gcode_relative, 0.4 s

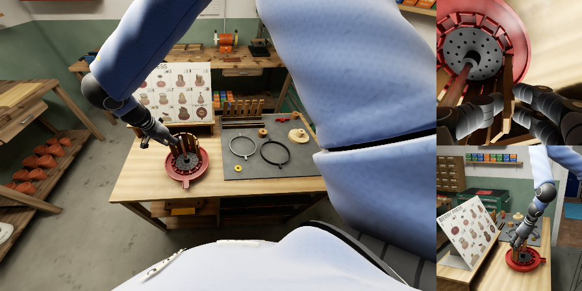R 622 128 1023, 32 -19 -93, 58 82 4, 7, tips 0 -16 176, 15 13 178, -15 14 178. Base. Head -10 50. Camera 132 -15 1539, 63 -12 -77, -18 -98 0

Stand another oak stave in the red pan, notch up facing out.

G91 G1 X-0.6 Y0.2 Z-9.3 A0.0 B0.0 C0.0 S0.0
